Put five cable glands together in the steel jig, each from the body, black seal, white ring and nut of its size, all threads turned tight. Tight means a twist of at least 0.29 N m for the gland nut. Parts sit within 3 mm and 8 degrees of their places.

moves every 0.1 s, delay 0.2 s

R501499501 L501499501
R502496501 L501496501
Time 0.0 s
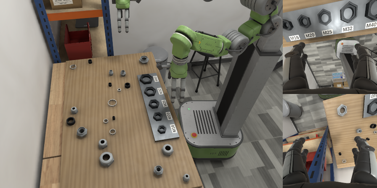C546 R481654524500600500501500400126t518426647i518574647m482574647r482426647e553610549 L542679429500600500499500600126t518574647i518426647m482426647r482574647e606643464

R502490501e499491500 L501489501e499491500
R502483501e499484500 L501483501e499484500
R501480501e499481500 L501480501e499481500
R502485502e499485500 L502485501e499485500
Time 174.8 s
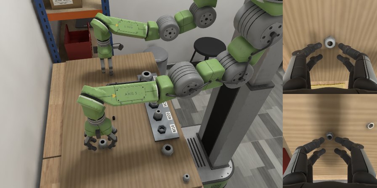C546 R460693478500600500519500402025t518479647i518520647m482520647r482480647e536642493 L467694367501600500599500514042t519529646i518471647m482471646r482529646e542630389

hold
L501501500
L501503500
L502505500
L502507500500500501500
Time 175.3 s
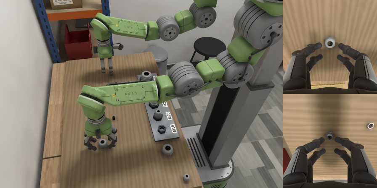C546 R460693478500600500519500402025t518479647i518520647m482520647r482480647e536642493 L467694367501600500599499514042t519529646i518471647m482471646r482529646e542630389

L501508500
L501509501
L501509501
L501508501
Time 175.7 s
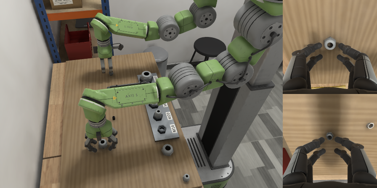C546 R460693478500600500519500402025t518479647i518520647m482520647r482480647e536642493 L467697367500600500599500514042t519529646i518471647m482471646r482529646e542631389

L501505500
L502504500t500498500i500503500m500502500r500498500
L502502500t500492500i500508500m500508500r500492500
L501501500t500488500i500512500m500512500r500488500
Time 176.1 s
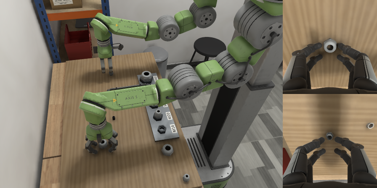C546 R460693478500600500519500402025t518479647i518520647m482520647r482480647e536642493 L467701367500600500599500514042t519529646i518471647m482472646r482529646e542633389

Lt500488500i500511500m500511500r500488500
Lt500499499i500503499m500502499r500498499
Lt500497497i500509496m500503497r500497497
Lt500493496i500514494m500507496r500493496
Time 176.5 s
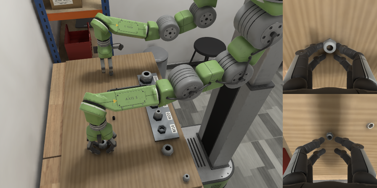C546 R460693478500600500519500402025t518479647i518520647m482520647r482480647e536642493 L467701367500600500599500514029t519522647i518477648m482481647r482519647e542633389

Lr500493497
Lt500489497m500507498r500494498
hold
Lm500502500r500498500
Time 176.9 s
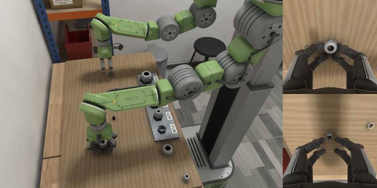C546 R460693478500600500519500402025t518479647i518520647m482520647r482480647e536642493 L467701367500600500599500514028t519523646i518479646m482488643r482512643e542633389

L501495501
L501490501
L503481502500499500500
L506474504501497500500
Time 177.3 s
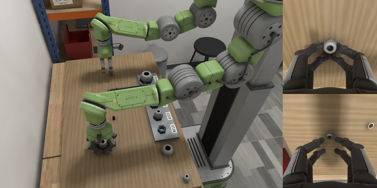C546 R460693478500600500519500402025t518479647i518520647m482520647r482480647e536642493 L467700367500600500599500514028t519522646i518478646m482491642r482510642e542633389

L513473511501493500500
L523479520500489499500
L535487531500482499500
L544492540500477500500e543505520
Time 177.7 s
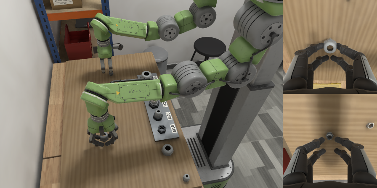C546 R460693478500600500519500402025t518479647i518520647m482520647r482480647e536642493 L471691370499600500598501521028t519522646i518478646m482491643r482510643e545630390

L550495545500474499500e548510520
Re498499500 L552496547501473499500e548514518
L552496548501472499500
L551496548501472499500
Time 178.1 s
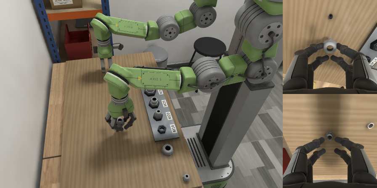C546 R461693478500600500519500402025t518479647i518520647m482520647r482480647e536642493 L488687387499600499586501551028t519522646i518478646m482491643r482510643e562632398

L551496549501472499500
L551496548501472498500
L547496544501475498500
L540497538501478499500
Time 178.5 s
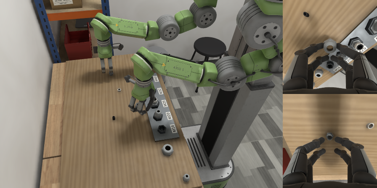C546 R460693478500600500519500402025t518479647i518520647m482520647r482480647e535642493 L506686404498600499563501577028t519522646i518478646m482491643r482510643e583635403

L529500528501484499500
L519503518501490499500
L509505509500495499500
L504506504500498499500
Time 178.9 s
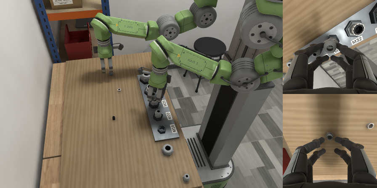C546 R461693478500600500519500402025t518479647i518520647m482520647r482480647e535642493 L523684421499600500535501594028t519522646i518478646m482491643r482510643e596636402

hold
hold
hold
L501501500
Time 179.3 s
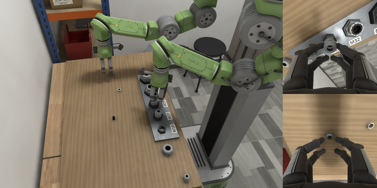C546 R460693478500600500519500402025t518479647i518520647m482520647r482480647e535642493 L524686422500600500533500595028t519522646i518478646m482491643r482510643e597636402

L501502500e498505501
L500504500500500499500
L500505500
L500506500
L501507500
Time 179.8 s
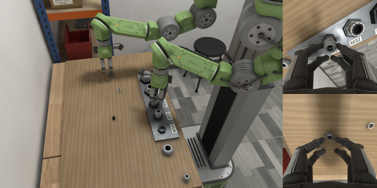C546 R460693478500600500519500402025t518479647i518520647m482520647r482480647e535643493 L524688422501600500533500595028t519522646i518478646m482491643r482510643e597637402

L501506500
L502506500
L501506500
L501505500
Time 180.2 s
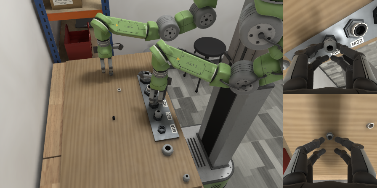C546 R460693478500600500519500402025t518479647i518520647m482520647r482480647e535643493 L524690422501600500533500595028t519522646i518478646m482491643r482510643e597638402

L501504500
L501503500
L501502500
hold
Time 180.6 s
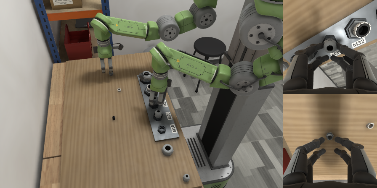C546 R460693478500600500519500402025t518479647i518520647m482520647r482480647e535643493 L524693422501600500533500595028t519522646i518478646m482491643r482510643e597640402

hold
L501502500500505500500t500487496i500520494m500506498r500494498
Re500499500 L500502499500512500500t500485494i500523492m500509496r500491496e498509501
L499502497500524500500t500485494
